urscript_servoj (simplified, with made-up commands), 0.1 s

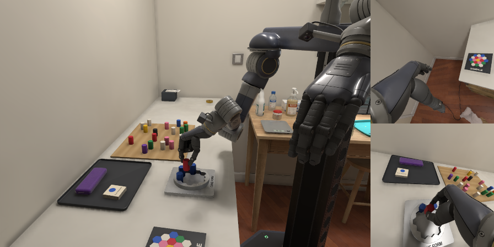R joints 25 24 -52 107 -23 -113 97, 475 -212 97, 29 6 -96, 23 -97 1, 9, tips 15 29 124, 15 61 126, 7 45 63, -10 43 56, -22 42 51. L joints 44 88 -52 89 62 -98 33, 559 240 353, 0 0 -100, -100 0 0, 96, tips 15 12 123, 21 -106 124, 4 -106 125, -13 -107 122, -28 -104 102. Torso joints 601. Base. Camera 957 401 522, -58 -74 -34, -79 62 -1
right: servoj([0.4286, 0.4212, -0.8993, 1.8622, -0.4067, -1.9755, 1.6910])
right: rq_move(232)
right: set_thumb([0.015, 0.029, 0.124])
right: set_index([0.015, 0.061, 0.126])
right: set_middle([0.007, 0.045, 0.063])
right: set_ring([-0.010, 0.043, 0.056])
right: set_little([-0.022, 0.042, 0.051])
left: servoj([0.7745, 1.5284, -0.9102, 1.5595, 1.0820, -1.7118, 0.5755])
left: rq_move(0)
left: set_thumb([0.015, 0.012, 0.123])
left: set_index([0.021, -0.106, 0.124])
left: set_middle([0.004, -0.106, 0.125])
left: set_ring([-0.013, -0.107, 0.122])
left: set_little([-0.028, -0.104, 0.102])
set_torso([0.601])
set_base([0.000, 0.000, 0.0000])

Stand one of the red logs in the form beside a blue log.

right: servoj([0.4335, 0.4113, -0.9019, 1.8580, -0.4119, -1.9632, 1.6925])
right: rq_move(255)
right: set_thumb([0.016, 0.040, 0.121])
right: set_index([0.017, 0.050, 0.122])
set_base([0.000, 0.000, 0.0003])
